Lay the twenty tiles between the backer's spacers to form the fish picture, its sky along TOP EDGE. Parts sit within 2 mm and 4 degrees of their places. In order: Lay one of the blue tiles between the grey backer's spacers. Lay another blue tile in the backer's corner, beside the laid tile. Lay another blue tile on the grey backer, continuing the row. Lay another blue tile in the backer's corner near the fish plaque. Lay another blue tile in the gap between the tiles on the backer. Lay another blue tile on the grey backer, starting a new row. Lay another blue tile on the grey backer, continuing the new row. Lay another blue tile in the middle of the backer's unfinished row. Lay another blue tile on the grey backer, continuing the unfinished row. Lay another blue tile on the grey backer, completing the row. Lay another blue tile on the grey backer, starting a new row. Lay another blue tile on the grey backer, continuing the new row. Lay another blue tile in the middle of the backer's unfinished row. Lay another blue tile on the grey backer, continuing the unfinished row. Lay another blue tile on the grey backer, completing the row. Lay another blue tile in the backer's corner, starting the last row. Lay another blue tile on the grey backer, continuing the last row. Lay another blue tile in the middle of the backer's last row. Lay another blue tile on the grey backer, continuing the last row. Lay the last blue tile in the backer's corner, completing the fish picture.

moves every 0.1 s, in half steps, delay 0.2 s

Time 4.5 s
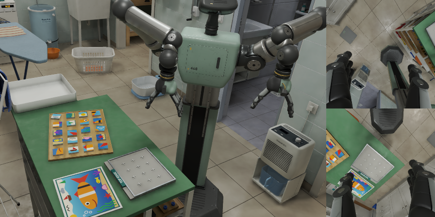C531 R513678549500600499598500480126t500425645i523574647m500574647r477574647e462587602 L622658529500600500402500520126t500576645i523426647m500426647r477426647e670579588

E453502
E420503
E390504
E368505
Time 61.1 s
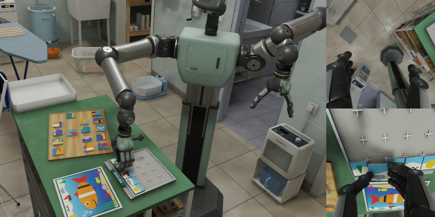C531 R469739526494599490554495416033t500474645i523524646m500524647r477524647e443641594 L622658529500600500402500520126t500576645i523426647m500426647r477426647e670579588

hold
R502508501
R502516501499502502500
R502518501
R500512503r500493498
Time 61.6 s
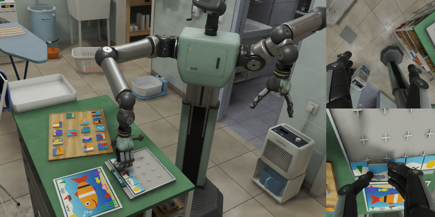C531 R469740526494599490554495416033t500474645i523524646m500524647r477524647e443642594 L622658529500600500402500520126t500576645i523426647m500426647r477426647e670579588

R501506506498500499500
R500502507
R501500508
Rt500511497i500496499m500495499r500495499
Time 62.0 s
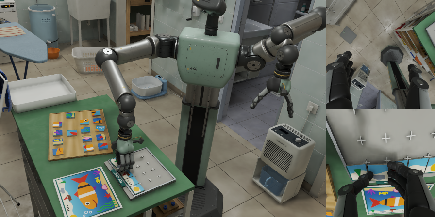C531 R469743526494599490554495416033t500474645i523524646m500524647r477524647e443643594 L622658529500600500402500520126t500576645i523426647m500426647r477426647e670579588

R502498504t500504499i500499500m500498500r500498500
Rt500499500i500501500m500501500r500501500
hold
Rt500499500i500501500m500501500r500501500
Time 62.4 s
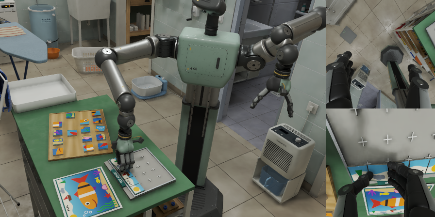C531 R469743527494599489554494416033t500474645i523524646m500524647r477524647e442644595 L622658529500600499402500520126t500576645i523426647m500426647r477426647e670579588

Rt500497500i500502500m500503500r500503500
Ri500503500
Rt500498500
hold
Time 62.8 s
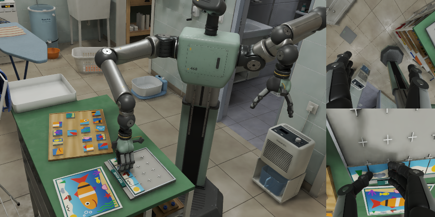C531 R469744527494599489554494416035t500473645i523525647m500525647r477525647e442644595 L622658529500600500402500520126t500576645i523426647m500426647r477426647e670579588

Rt500498500
hold
Rt500498500
Rt500498500
R500496503
R502486501
R499476504
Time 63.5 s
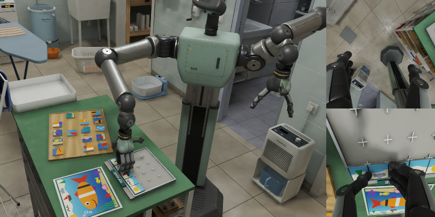C531 R469743527494599489554494416040t500470645i523528647m500528647r477528647e442644595 L622658529500600499402500520126t500576645i523426647m500426647r477426647e670579588

R491470518502504501500t500501500
R484470538504508501500
R471474561506512499500
R458480584506516499500
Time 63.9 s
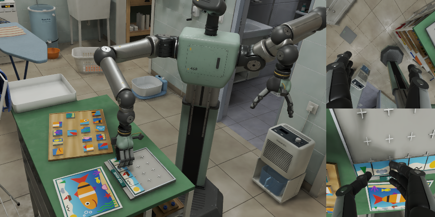C531 R468739530493599490552495415040t500470645i523528647m500528647r477528647e441642597 L622658529500600500402500520126t500576645i523426647m500426647r477426647e670579588

R448488601507518500500e459478570
R446494607508520499500e461476574 Le496498495
R448498611510522497500e461494584
R448500611508522499500e466502587
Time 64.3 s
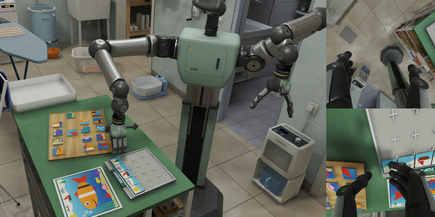C531 R458735548492600496541499409040t500470645i523528647m500528647r477528647e433638609 L622658530500600500402500520126t500576645i523426647m500426647r477426647e670579589

R446500610508520499500e471510594
R444498609510520497500
R445502611510522497500
R447506608508522499500
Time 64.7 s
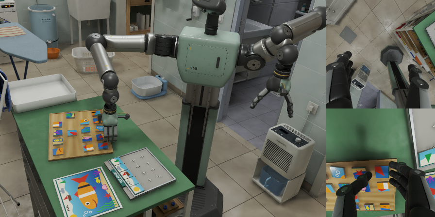C531 R446735572494600503526504404040t500470645i523528647m500528647r477528647e424638630 L622659529500600500402500520126t500576645i523426647m500426647r477426647e670579588

R452514602508520499500
R457520588507516498500
R468520568507512498500
R479516547504508498500
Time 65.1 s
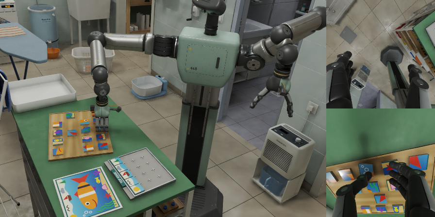C531 R434738595497600509511510401040t500470645i523528647m500528647r477528647e422643653 L621658530500600499402500520126t500576645i523426647m500426647r477426647e670579588

R489510524503506500500
R496506512
hold
hold
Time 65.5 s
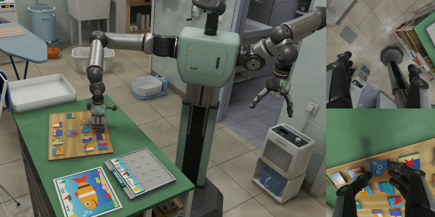C531 R430741604499599512505512401040t500470645i523528647m500528647r477528647e423645662 L621658530500600499402500520126t500576645i523426647m500426647r477426647e670579588

hold
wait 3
R504498501
hold
hold
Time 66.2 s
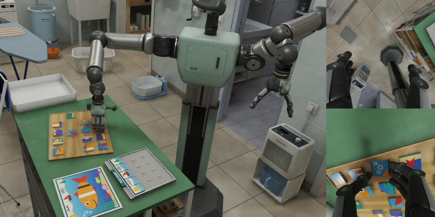C531 R430742604499599512505512401040t500470645i523528647m500528647r477528647e423645662 L621658529500600499402500520126t500576645i523426647m500426647r477426647e670579588

hold
R503510502
R505520504
R503522502
R502518501
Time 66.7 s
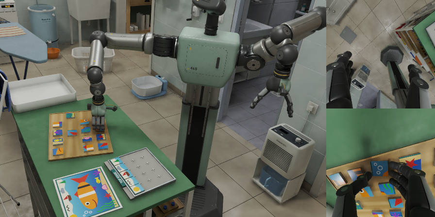C531 R430743604499599512505512401040t500470645i523528647m500528647r477528647e423645662 L621658529500600499402500520126t500576645i523426647m500426647r477426647e670579588

R502512501
R502504501t500502500i500498500m500498500r500498500
R503502502t500505500i500495500m500495500r500495500
Rm500495500r500495500
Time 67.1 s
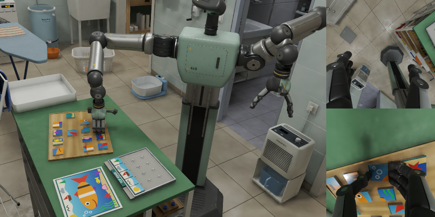C531 R430747604499599512505513401039t500470645i523528646m500527647r477527647e422645660 L621658529500600499402500520126t500576645i523426647m500426647r477426647e670579588

R502502504t500505500i500495500m500495500r500495500
Rt500501500i500499500m500499500r500499500
Rt500506498i500498499m500498499r500498499
Rt500511497i500496499m500495499r500495499
Rt500514495i500494498m500494498r500493498
hold
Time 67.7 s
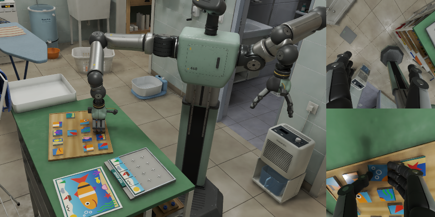C531 R430747604499599512505512401034t500473645i523524647m500524647r477524647e422645660 L622658529500600500402500520126t500576645i523426647m500426647r477426647e670579588

Rt500514496m500493498
hold
R500502503498500499500
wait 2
R502488504
R503472500500498500500
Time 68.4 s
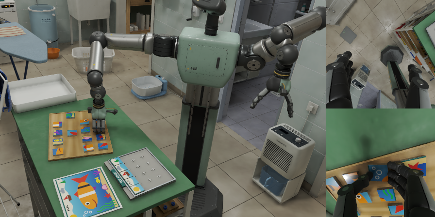C531 R430747604499599512505512401033t500473645i523524646m500524646r477524646e422645660 L622658529500600499402500520126t500576645i523426647m500426647r477426647e670579588

R511456486499486502500
R523448470497468500500
R540454448497444500500
R553466427497422500500
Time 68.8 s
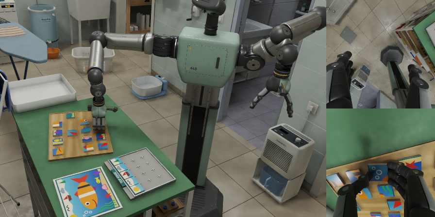C531 R431742603498599512509512401033t500473645i523524646m500524646r477524646e422645661 L621658529500600499402500520126t500576645i523426647m500426647r477426647e670579588

R563482412497408500500e500480404
R566494407496400499500e507478399
R567498406494398498500
R569498407495398496500
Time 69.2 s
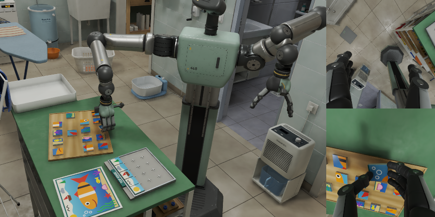C531 R441735588493600507559510420033t500473645i523524646m500524646r477524646e422642647 L621658529500600499402500520126t500576645i523426647m500426647r477426647e670579588

R569498407495398496500
R566500407496398495500e527490412
R565500406498396493500e533488414
R564498403498396493500e539486414
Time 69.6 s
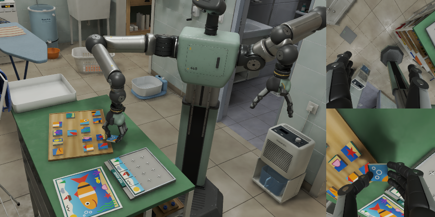C531 R454735569492600499597507475033t500473645i523524646m500524646r477524646e425639626 L621658529500600500402500520126t500576645i523426647m500426647r477426647e670579588

R565498406499398494500e543490414
R566496404499398494500e555490409
R566500404499396494500e567490406
R564498403500396493500
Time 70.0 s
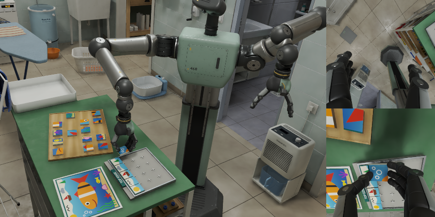C531 R470735545501600494581503558033t500473645i523524646m500524646r477524646e434636607 L621658529500600499402500520126t500576645i523426647m500426647r477426647e670579588

R566500404502396494500
R565506406502400497500
R560508412502406497500
R554510423502416497500
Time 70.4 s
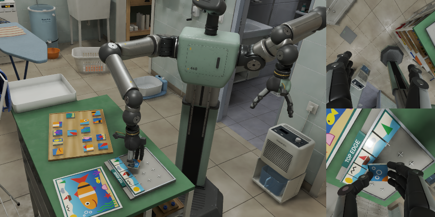C531 R485735524508600499517499599033t500473645i523524646m500524646r477524646e451634586 L622658529500600499402500520126t500576645i523426647m500426647r477426647e670579588

R539508442501436498500
R528506461500456500500
R513502480498476499500
R505500494498488499500
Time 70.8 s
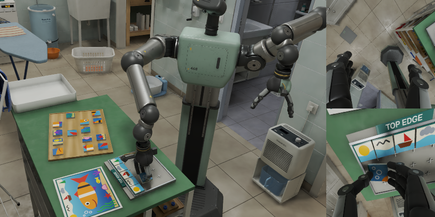C531 R496738508508599507460497592033t500473645i523524646m500524646r477524646e477636570 L622658529500600500402500520126t500576645i523426647m500426647r477426647e670579588

R497500500
hold
hold
R500498503
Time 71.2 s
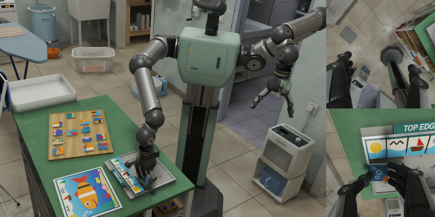C531 R499739503507599508446497584033t500473645i523524646m500524646r477524646e484638568 L622658529500600499402500520126t500576645i523426647m500426647r477426647e670579588

hold
hold
hold
hold
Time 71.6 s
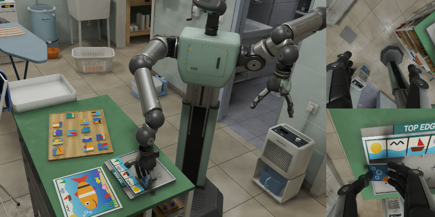C531 R499739503507599508446497584033t500473645i523524646m500524646r477524646e484638568 L622658529500600500402500520126t500576645i523426647m500426647r477426647e670579588

R496498505
R495498506
hold
hold
hold
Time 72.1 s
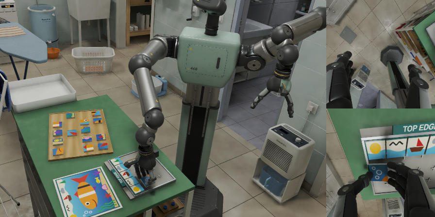C531 R498739503507599508446497584033t500473645i523524646m500524646r477524646e483637568 L622658529500600500402500520126t500576645i523426647m500426647r477426647e670579588

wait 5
R499510504
R498520503
R498520503
R498514503
R499506502
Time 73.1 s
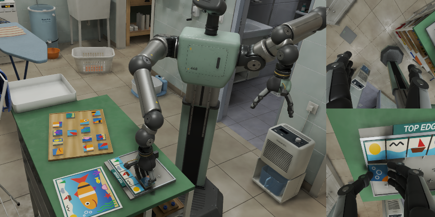C531 R498741503507599508446497584033t500473645i523524646m500524646r477524646e484639568 L622658529500600500402500520126t500576645i523426647m500426647r477426647e670579588

R500502500
R502500501
Rt500511497i500496499m500496499r500495499
R500498503t500504499i500499500m500498500r500498500
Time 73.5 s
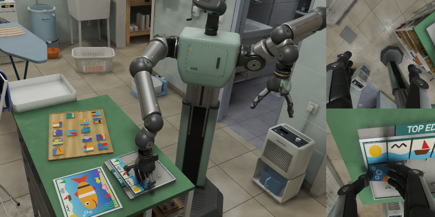C531 R498743503507599508446497584033t500473645i523524646m500524646r477524646e485641567 L622658529500600500402500520126t500576645i523426647m500426647r477426647e670579588

Rt500499500i500501500m500501500r500501500
hold
Rt500499500i500501500m500501500r500501500
Rt500498500i500501500m500501500r500501500
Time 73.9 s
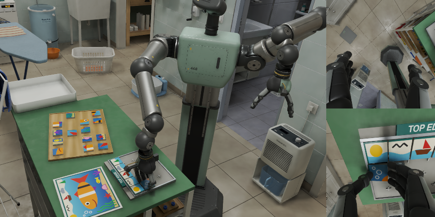C531 R498743503507599508446497584033t500473645i523524646m500524646r477524647e485641567 L622658529500600500402500520126t500576645i523426647m500426647r477426647e670579588

Ri500502500m500503500r500503500
Ri500502500
Ri500502500
hold
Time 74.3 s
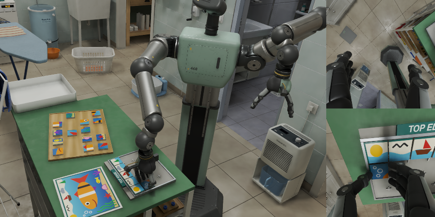C531 R498743503507599508446497584036t500472645i523526646m500526646r477526647e485641567 L622658529500600500402500520126t500576645i523426647m500426647r477426647e670579588

hold
R498486503
R495474506
R487470520498502499500
R474472538
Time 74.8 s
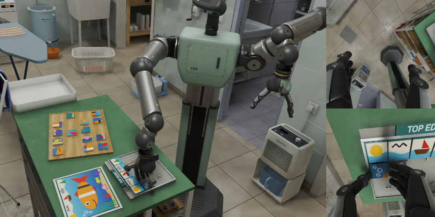C531 R498742503507599508446497584039t500471645i523527646m500528646r477527647e485640567 L622658529500600500402500520126t500576645i523426647m500426647r477426647e670579588

R452476562497504500500
R437482582497506500500e391478557
R424490598496508499500
R420496605496508499500
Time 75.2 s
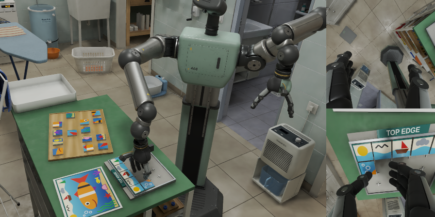C531 R491736512507600506448499585039t500471645i523527646m500528646r477527647e472634573 L622658529500600500402500520126t500576645i523426647m500426647r477426647e670579588

R418496606497506500500
R420498608497506500500
R422498604497508500500
R420500607497508500500
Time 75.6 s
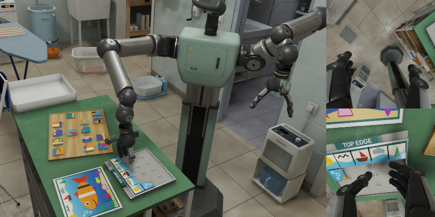C531 R475736532507600503452501588039t500471645i523527646m500528646r477527647e446631592 L621658529500600500402500520126t500576645i523426647m500426647r477426647e670579588

R420500607497506500500e435520621
R421498606496506502500
R421498606496508502500
R421498606497508500500
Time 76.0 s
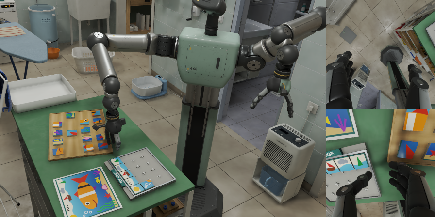C531 R455736557507600498458505590039t500471645i523527646m500528646r477527647e429633618 L622658529500600500402500520126t500576645i523426647m500426647r477426647e670579588

R420498608497508500500
R422498604496508502500
R422498604496508502500
R422498604496508502500e517534619
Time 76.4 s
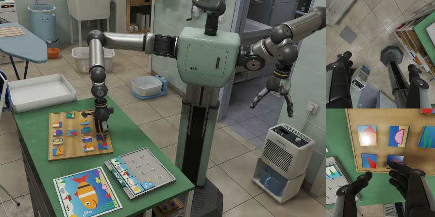C531 R437736580506600495463507593039t500471645i523527646m500528646r477527647e422640649 L621658529500600500402500520126t500576645i523426647m500426647r477426647e670579588

R420504607498508503500e524516607
R422508604498508503500e526492591
R428514596496506502500e526484575
R437518585496506502500
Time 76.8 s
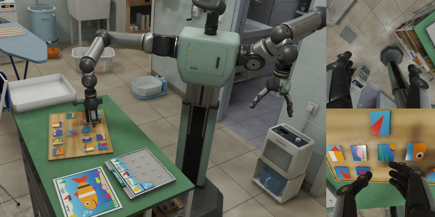C531 R422736600505600491468510594039t500471645i523527646m500528646r477527647e426647676 L621658530500600499402500520126t500576645i523426647m500426647r477426647e670579588

R454518563
R469514544499504502500
R482510524
R494506511
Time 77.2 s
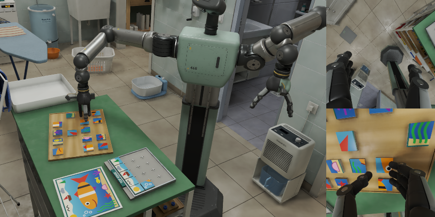C531 R407741619504599489472512595039t500471645i523527646m500528646r477527647e431645690 L621658530500600499402500520126t500576645i523426647m500426647r477426647e670579588

hold
R502498504
hold
R502498501
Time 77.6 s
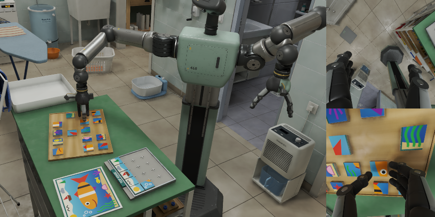C531 R405742621503599489473512596039t500471645i523527646m500528646r477527647e432644692 L621658529500600500402500520126t500576645i523426647m500426647r477426647e670579588

hold
hold
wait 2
R504498501
R506496499
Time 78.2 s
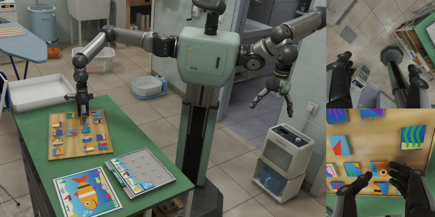C531 R405742622503599489473512596039t500471645i523527646m500528646r477527647e432644692 L621658529500600499402500520126t500576645i523426647m500426647r477426647e670579588

R506496499
hold
hold
R502508501499504502500
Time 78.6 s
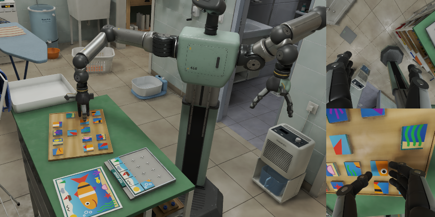C531 R406742621503599489473512596039t500471645i523527646m500528646r477527647e432644692 L621658529500600499402500520126t500576645i523426647m500426647r477426647e670579588

R500518500499506502500
R500520503499504502500
R500518503
R502512501
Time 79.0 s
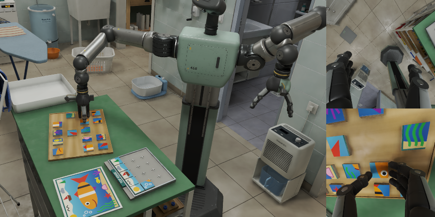C531 R405745621502599488475512596039t500471645i523527646m500528646r477527647e432645692 L621658530500600499402500520126t500576645i523426647m500426647r477426647e670579588

Rt500502500i500499500m500499500r500498500
R503500502t500505500i500496500m500495500r500495500
R503502502
Rt500505500i500496500m500495500r500499500
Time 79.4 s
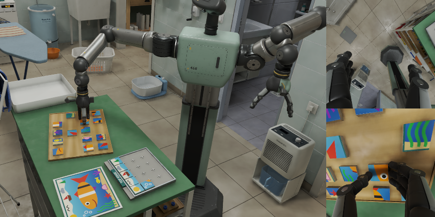C531 R405747621502599488476512596038t500472645i523527646m500527646r477527647e432645691 L621658529500600499402500520126t500576645i523426647m500426647r477426647e670579588

Rt500505500i500501500m500501500
Rt500505500i500501500r500501500
Rt500504499i500498500m500497500r500497500
Rt500508498i500494499m500493499r500494499
Rt500512496i500491498m500490498r500491498
Rt500513496
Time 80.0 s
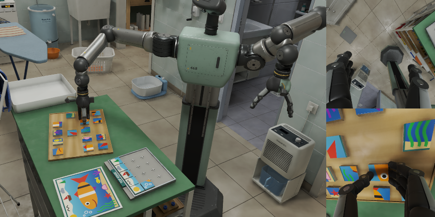C531 R405747621502599487476513596033t500474645i523525647m500525647r477525647e432645691 L621658529500600500402500520126t500576645i523426647m500426647r477426647e670579588

Rt500514495r500492498
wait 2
R502488501
R503472500
R513460487502504501500e500504500
R528454471502510501500e496506492
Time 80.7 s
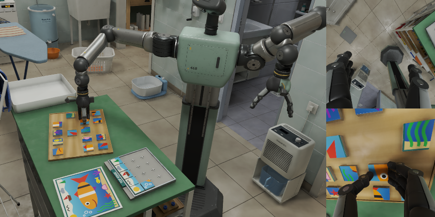C531 R405746621502599488476513596033t500474645i523524646m500524647r477524647e432644691 L621658529500600500402500520126t500576645i523426647m500426647r477426647e670579588

R547460448500518503500e487506475
R562472429500524503500
R572486416502528501500
R578494408502530501500
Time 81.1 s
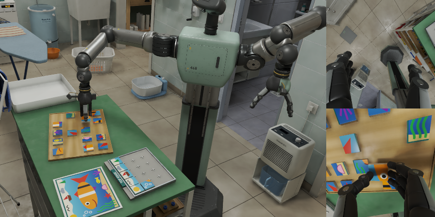C531 R411738615500599488483512598033t500474645i523524646m500524647r477524647e431645690 L621658530500600499402500520126t500576645i523426647m500426647r477426647e670579588

R581498408503530502500
R581498408503530502500
R579498410500532503500
R581498408500532503500
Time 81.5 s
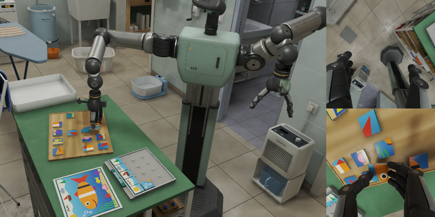C531 R427736595496599490504510599033t500474645i523524646m500524647r477524647e424644672 L621658529500600500402500520126t500576645i523426647m500426647r477426647e670579588

R579498410502532501500e502494360
R579498407502532501500e514492354
R579498407502532501500e527488357
R581498408502532501500e542474356 Le498500496
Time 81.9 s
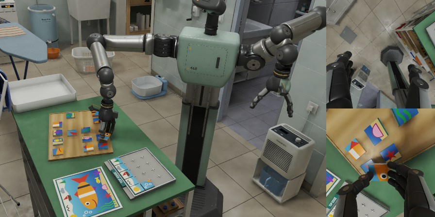C531 R444737575493599493527509596033t500474645i523524646m500524647r477524647e422643643 L621658529500600499402500520126t500576645i523426647m500426647r477426647e670579588

R581498408502532501500e558468358
R578498408502532501500e568468368
R578496408502530501500e577476380
R578496408502530501500e592480384
